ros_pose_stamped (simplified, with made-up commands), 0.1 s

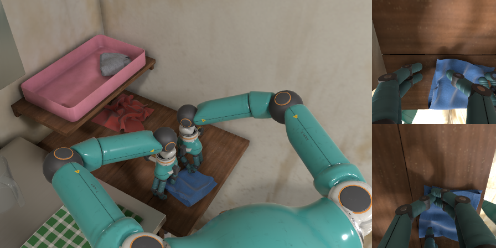R 528 -12 842, -4 -4 -100, -74 -67 6, 0, tips 0 -5 145, 12 2 145, -12 6 146. L 457 89 848, 2 -2 -100, 64 -76 3, 46, tips 0 33 145, 12 -31 146, -12 -31 146. Base. Camera -285 261 1848, 70 -22 -68, -29 -96 2
right_pose: {position: {x: 0.5276, y: -0.0117, z: 0.8418}, orientation: {x: 0.915, y: -0.403, z: -0.011, w: 0.025}}
right_gripper: {position: 0.0000}
right_thumb: {thumb_x: 0.0000, thumb_y: -0.0046, thumb_z: 0.1448}
right_index: {index_x: 0.0115, index_y: 0.0023, index_z: 0.1454}
right_middle: {middle_x: -0.0115, middle_y: 0.0060, middle_z: 0.1463}
left_pose: {position: {x: 0.4570, y: 0.0887, z: 0.8476}, orientation: {x: 0.939, y: 0.343, z: 0.006, w: 0.011}}
left_gripper: {position: 0.0465}
left_thumb: {thumb_x: 0.0000, thumb_y: 0.0327, thumb_z: 0.1450}
left_index: {index_x: 0.0115, index_y: -0.0311, index_z: 0.1465}
left_middle: {middle_x: -0.0115, middle_y: -0.0307, middle_z: 0.1463}
base: {forward: 0.0000, left: 0.0000, turn_left: 0.000}

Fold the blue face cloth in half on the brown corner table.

right_pose: {position: {x: 0.5275, y: -0.0117, z: 0.8411}, orientation: {x: 0.915, y: -0.403, z: -0.011, w: 0.025}}
right_thumb: {thumb_x: 0.0000, thumb_y: -0.0036, thumb_z: 0.1438}
right_index: {index_x: 0.0115, index_y: 0.0033, index_z: 0.1454}
right_middle: {middle_x: -0.0115, middle_y: 0.0050, middle_z: 0.1453}
left_pose: {position: {x: 0.4570, y: 0.0887, z: 0.8526}, orientation: {x: 0.939, y: 0.343, z: 0.006, w: 0.011}}
left_gripper: {position: 0.0462}
left_thumb: {thumb_x: 0.0000, thumb_y: 0.0326, thumb_z: 0.1450}
left_index: {index_x: 0.0115, index_y: -0.0310, index_z: 0.1465}
left_middle: {middle_x: -0.0115, middle_y: -0.0311, middle_z: 0.1463}
base: {forward: 0.0002, left: 0.0000, turn_left: 0.000}
